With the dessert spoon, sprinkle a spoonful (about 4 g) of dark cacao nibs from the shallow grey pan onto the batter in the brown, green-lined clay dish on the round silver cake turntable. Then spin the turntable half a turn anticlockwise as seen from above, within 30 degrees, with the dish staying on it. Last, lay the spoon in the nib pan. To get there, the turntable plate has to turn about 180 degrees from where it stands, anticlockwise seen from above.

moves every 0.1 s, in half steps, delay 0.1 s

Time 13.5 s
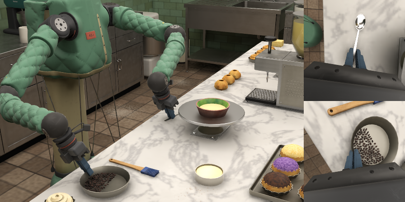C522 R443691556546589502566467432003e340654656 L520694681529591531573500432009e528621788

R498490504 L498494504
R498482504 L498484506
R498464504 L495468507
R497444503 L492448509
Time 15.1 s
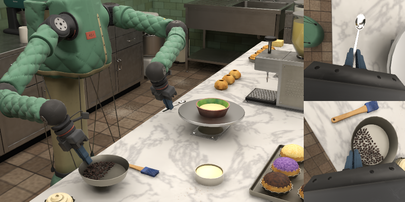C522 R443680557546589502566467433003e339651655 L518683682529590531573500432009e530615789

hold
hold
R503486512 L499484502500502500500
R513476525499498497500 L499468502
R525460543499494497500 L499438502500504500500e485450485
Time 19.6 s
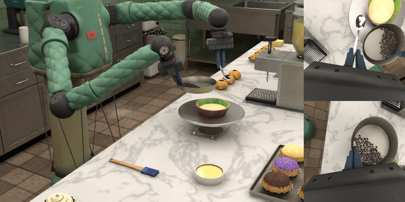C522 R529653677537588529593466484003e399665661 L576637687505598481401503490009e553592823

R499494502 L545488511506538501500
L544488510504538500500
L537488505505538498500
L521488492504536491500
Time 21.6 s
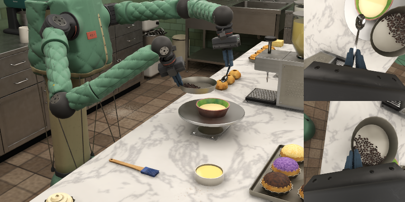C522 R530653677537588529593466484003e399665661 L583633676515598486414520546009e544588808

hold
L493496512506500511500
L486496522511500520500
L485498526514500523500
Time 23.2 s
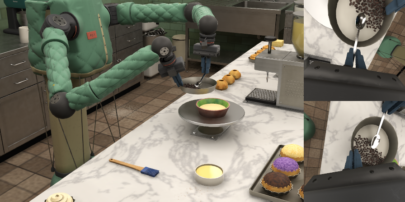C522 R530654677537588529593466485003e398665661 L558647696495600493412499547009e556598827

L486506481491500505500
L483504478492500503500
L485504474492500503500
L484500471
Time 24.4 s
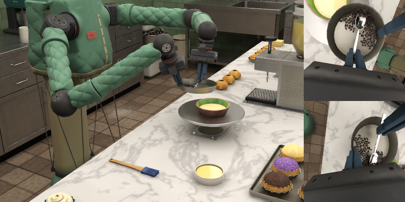C522 R530654677531593519595471488003e401661660 L553651685484595473412499548009e556608827

R500494504483500508500e517456486 L500510504477500514500
R499496502486500507500 L497508503480500511500
R497496501489498504500 L497504503485500509500
L501500507491500505500
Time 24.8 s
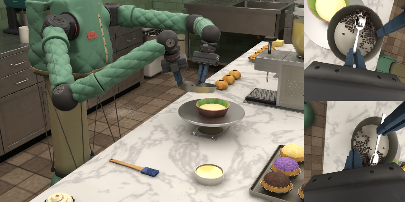C522 R530654678525596510597476490003e403655657 L552653685477589461412498548009e558615833

R498494504501500498500 L505494513
R498492504504500495500 L504490515500500500500
R498492504508500492500 L503486514503500499500
R499494502510500491500 L501482509504500495500
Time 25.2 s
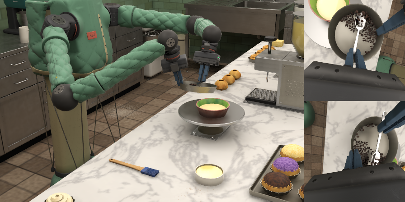C522 R530654678527596512596475490003e402655657 L554652687476588459412498548009e559617836

R499494502515500489500 L498476504506500496500
R498494499519500486500 L496472498507500494500
R498494499519500486500 L496474498507500494500
R497494501515500489500 L496478498507500494500
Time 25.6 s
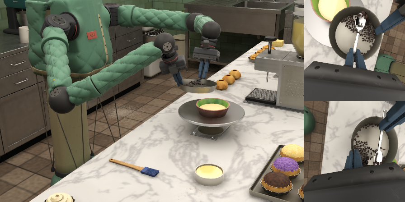C522 R530654677534591524594469487003e398659658 L553648687479591463412499548009e559612834

R498492504512500492500 L498482499
R498494504507502494500
hold
hold
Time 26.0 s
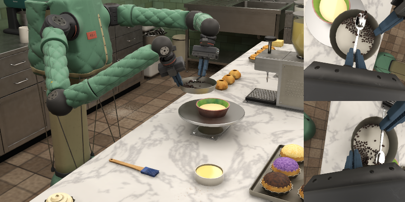C522 R529654677537589529593467484003e396661658 L553646686481592465412500548009e558610832

L498496504
R499494502
hold
hold
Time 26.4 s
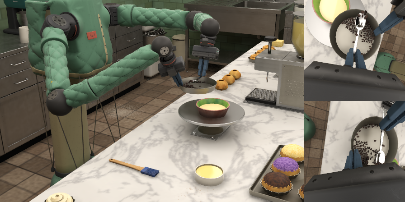C522 R529654677537589529593467484003e396661658 L553646686481592465412500548009e558610832

hold
L498496504
hold
L499496502
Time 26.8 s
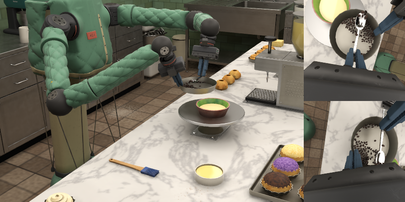C522 R530654677537589529593467485003e396661658 L553646686481592465412500548009e558610832

L507494494
L518494484499498497500
L529492473
L538492466
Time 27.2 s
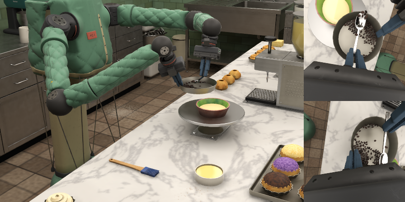C522 R529654677537589528593467485003e396661658 L557646682482592465412500547009e556609828

L543494466500500500500
L542498468
L543498471501500498500
L543500471
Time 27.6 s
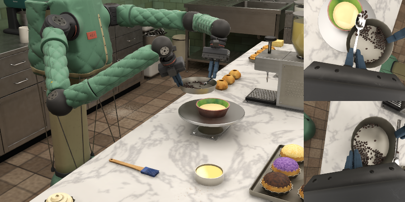C522 R530654677537589529593467485003e396661658 L566646675481592466412500547009e552608819

R498492504502498496500 L535502474
R498494504 L530504480501500498500
L523506486506500496500
R500494504 L515506491509500493500
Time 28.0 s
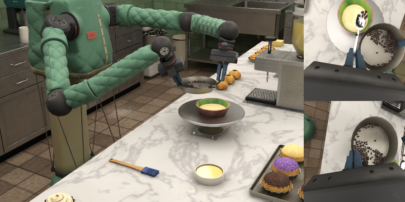C522 R529654677537588530593466485003e396661658 L573647670482593467412500548009e548608812

L509506495514498487500
L505502498515498480500
R499492502503500497500 L501498498516498472500
R497490501509500495500 L497494501516498468500
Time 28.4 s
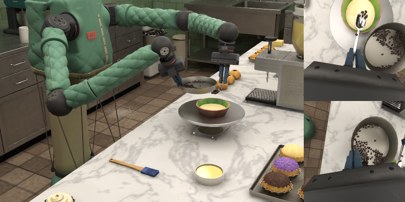C522 R530653677537588530593466485003e396661658 L575649668495597478412506547009e542602804

R496486498517502490500 L491490501517496466500
R496482498525502487500 L487486501516496468500
R497484497525500487500 L483486499514496471500
R497488497522500490500 L487488501512496477500
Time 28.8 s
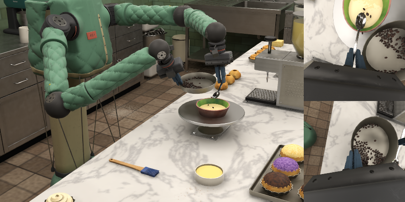C522 R529651676542580542591463479003e394664659 L573648667516598488414520546009e539597800

R498488499517500490500 L488490502508496482500
R500488500517500492500 L488488502508494482500
R498486499522500490500 L484486502512492477500
R495482496530500485500 L475484498514492471500
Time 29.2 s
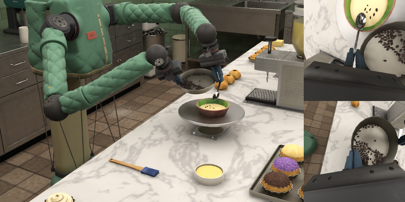C522 R529650676546572552589461474003e392668660 L571646666531595496415530544009e535592797

R495484491531500483500 L470484494517492475500
R499484491529502484500 L471482492522490485500
R504486495521502487500 L473484491522490490500
R507490499514502488500 L473486493518492493500
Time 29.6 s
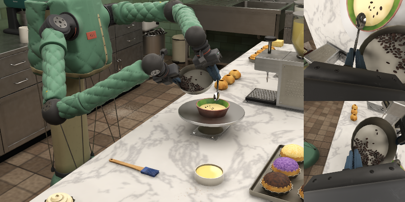C522 R527648673551554567586461466003e389675664 L568643664548587513418538543009e523588784

R508490501506502492500 L480488502509498499500
L487488510497504507500
R510492507495502496500 L498484519486508513500
R512496507491504501500 L508482523480510515500
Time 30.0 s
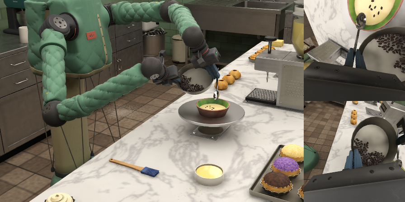C522 R527648673551551569585460466003e389676664 L567641664549586514419539543009e521587783

R510498507481506505500 L516480524481510520500
R506502507473504508500 L520480519483510523500
R502504510467502510500 L524480519486508522500
R503506514466500514500 L525482522490506519500
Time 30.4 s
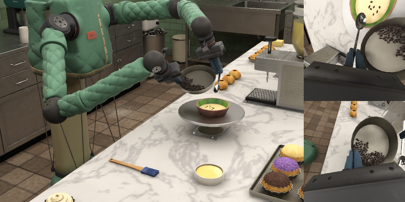C522 R529649675549566557587460471003e390670661 L572637668535594498416532545009e534586796

R501508513464500513500 L529482528490504518500
R502508512465500511500 L530482532490504518500
R502506510469500511500e534478497 L530484532493504517500
R501502509474500511500 L526486531494504515500
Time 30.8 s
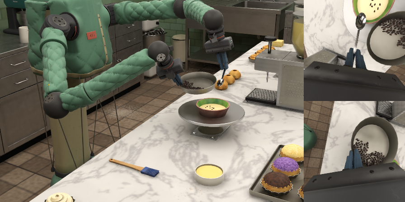C522 R529652677541583538591464481003e394663658 L578634674523597492414524546009e540587804

R499502506480500507500 L520490524495502511500
R499498502488500503500 L514492519
R498498504494498499500 L504494511499500502500
L499494506497500501500
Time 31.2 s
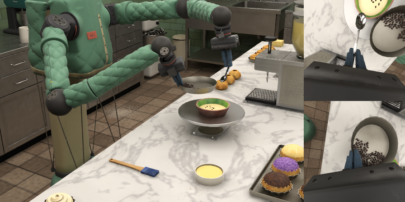C522 R530653677537588529593467484003e396660658 L582633677518598490414520546009e543588807

hold
hold
hold
hold
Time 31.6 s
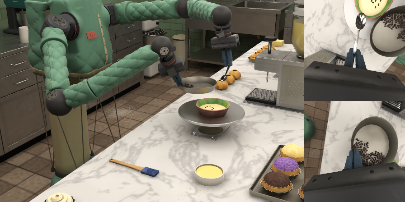C522 R530654677537588529593466485003e396660658 L582633677517598489413520546009e544588808

L498496504
L497496507503500503500
L492496514508500512500
R499494502500500500500 L487496520513500521500
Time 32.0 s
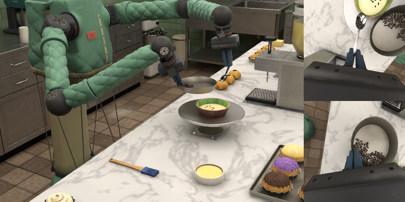C522 R529654677537588529593466485003e396660658 L581633678513599491413516546009e543588807

L485496524516500524500
L476498531516500520500
R498494504499502497500 L455502548511500509500
L437508566506500501500
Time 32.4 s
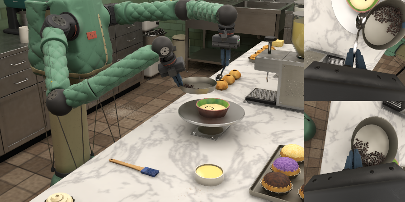C522 R530654677537588529593467485003e396660658 L576633684501600502412500547009e543589808

L428520571
R500492504500500500500 L432532562
L441540547498500504500
R500496500 L457542529
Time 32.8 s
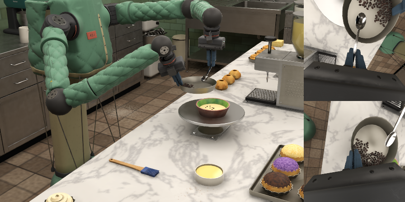C522 R529653677536589529593467484003e396660658 L564638696502600502412500547009e551591820

R498496499 L474540511497500503500
L485528496495500502500
L489516489494500504500
L490508487491500505500
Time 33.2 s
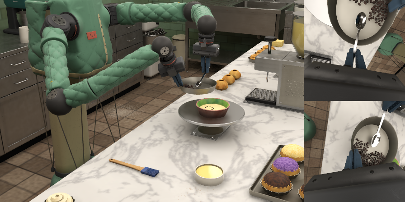C522 R529654677536589529593467484003e396660658 L559646697499600500412500547009e554596825

L487506484491500505500
L486506481492500503500
L483504473492500503500
L482504471
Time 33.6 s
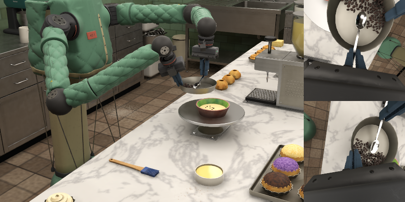C522 R529653677536589529593467484003e396660658 L557648692496600494412499547009e554599824

L480502470495500502500
L483500473495500502500
L485498478495500502500
R500494504496500498500 L490500487492500503500
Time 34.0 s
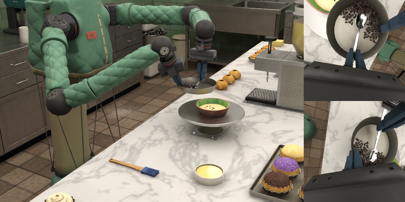C522 R529654677536589529593467484003e396660658 L553649685494599491412499547009e551601818

R500494504493500501500 L497502497489500506500
R501494507489500506500 L500504504485500509500
R501494507483500508500 L501506507480500511500e511536520
R501496507481500509500 L501508507477500514500
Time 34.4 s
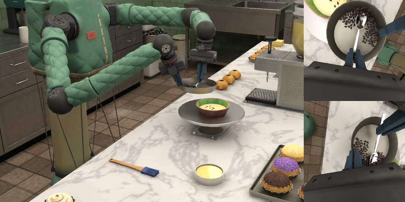C522 R530654677533592523594470486003e398658657 L552651684490598483412499547009e553604821

R500494504481498509500 L502508505477500514500
R500496504483498508500 L498510504478500515500
R499494502487500505500 L497506503480500511500
R498494504490500504500 L498504506485500509500
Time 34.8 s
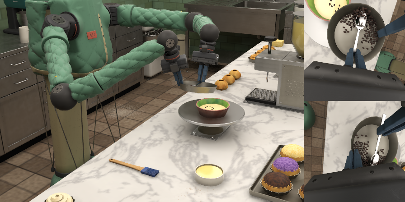C522 R530654678526596511596475490003e402654657 L553653685480592467412498547009e557611829

R498494504496500500500 L502498510
R500494504502500496500 L503492512
R499494502507500494500 L504490515501500498500
R499494502509500493500 L504486515503500497500
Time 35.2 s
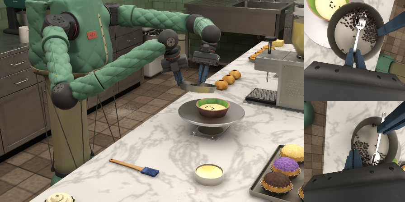C522 R530654678525596510596476490003e402653657 L554653686478590463412498548009e559614834

R499494502513500490500 L502482510504500495500
R497494501515500489500 L501476503507500494500
R497494501519500486500 L496474498507500494500
R496492498519500486500 L494472498507500494500
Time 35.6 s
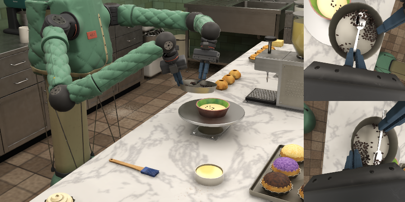C522 R530653677532592521595471487003e399657657 L554649687481593467412499547009e558610832

R497494501515500489500 L494478498504500495500
R499492502510500491500 L496484500503500497500
Re509516508
L500494504
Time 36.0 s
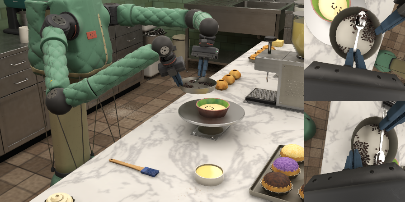C522 R529653677536589529593467485003e396660658 L553646686484594470412500547009e557607830

hold
hold
hold
hold
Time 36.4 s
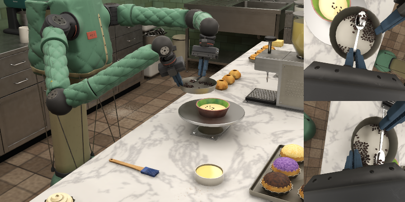C522 R529653677536589529593467485003e396660658 L553646686483594470412500547009e557607830

R498496504 L508494492
L521494481
L532494470
L539494465
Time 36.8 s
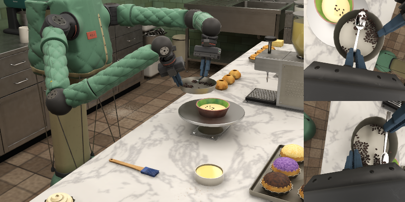C522 R529654677536589529593467485003e396660658 L556646683483594470412499547009e556607827

L542494463
L540496467
L541500470
L543502471501500498500
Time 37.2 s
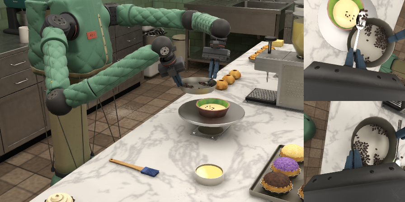C522 R529654677536589529593467485003e396660658 L565646675483594470412499548009e551606818

L536504476
R498494504 L528504481502498496500
L520506489505498493500
L513506495510500491500
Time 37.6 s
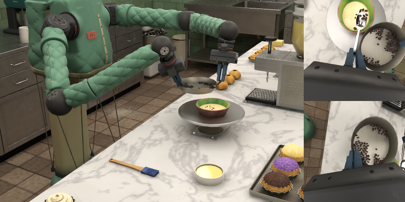C522 R529654677536589529593467485003e396660658 L573648669485595472412500547009e545605807

L508506497514500487500
R498494504502500496500 L506502496518500479500
R499492502504500495500 L499496497516498472500
R499488502511500494500 L494492499516498468500
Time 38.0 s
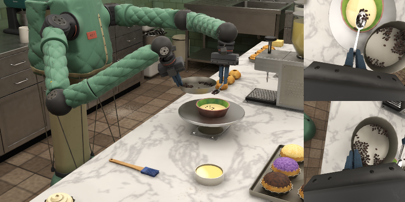C522 R529653677537588530593466484003e395660658 L575650667499599484412507547009e539601800

R498486499520500489500 L490488502517496466500
R496484498525500487500 L487486501516496468500
R497486497525502487500 L485486500514496471500
R498486499522502490500 L487488501510494476500
